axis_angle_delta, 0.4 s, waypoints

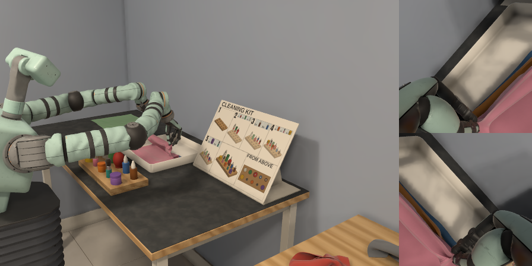R 702 -89 890, -20 0 -98, 98 0 -20, 0, tips 11 32 104, 19 38 104, 4 42 105. L 708 101 891, -20 1 -98, -98 1 20, 0, tips 11 -30 104, 15 -38 104, 4 -38 103. Base. Camera -110 -1445 1461, 55 77 -32, 82 -58 0

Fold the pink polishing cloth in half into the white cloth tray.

right position: 3.7 0.0 0.6; rotation: 0.01 -1.00 0.00 5.9; thumb: 0.3 1.2 -0.4; index: -0.2 -0.8 -0.3; middle: 0.0 -0.4 -0.3
left position: 3.6 0.0 0.6; rotation: 0.00 -1.00 0.00 5.9; thumb: 0.4 -1.4 -0.5; index: 0.2 0.9 -0.4; middle: 0.0 0.1 0.0
